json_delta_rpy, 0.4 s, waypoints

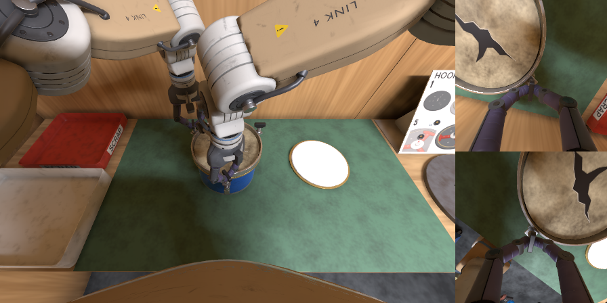R 318 3 176, 0 -1 -100, 68 -73 1, 1, tips 0 -9 145, 0 9 146. L 501 110 177, 0 0 -100, -32 95 0, 1, tips 0 9 145, 0 -9 146. Base. Head 0 53. Camera 96 1 580, 59 0 -80, 0 -100 0

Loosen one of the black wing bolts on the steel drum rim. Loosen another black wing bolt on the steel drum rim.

{"right": {"position": {"x": -2.6, "y": 0.7, "z": 0.8}, "rotation": {"roll": 0.1, "pitch": 0.5, "yaw": 25.8}, "thumb": {"thumb_x": 0.0, "thumb_y": 38.0, "thumb_z": -29.0}, "index": {"index_x": 0.0, "index_y": -48.7, "index_z": -46.1}}, "left": {"position": {"x": -0.5, "y": -0.7, "z": 1.0}, "rotation": {"roll": 0.1, "pitch": 0.1, "yaw": 52.2}, "thumb": {"thumb_x": 0.0, "thumb_y": -36.6, "thumb_z": -29.0}, "index": {"index_x": 0.0, "index_y": 50.5, "index_z": -48.3}}, "base": {"forward": 0.0, "left": 0.4, "turn_left": 0.0}, "head": {"pan": 0.2, "tilt": 0.0}}
